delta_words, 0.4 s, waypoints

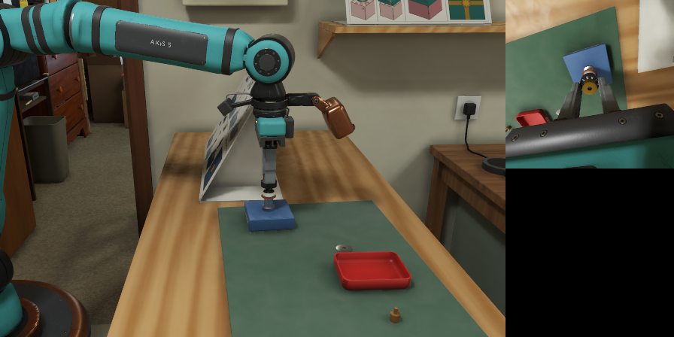R 32 337 875, 0 100 0, -7 0 100, 28. Base. Camera 450, 0 35 94, 100 0 0

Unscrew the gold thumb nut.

R near 1 cw 54 B500500500
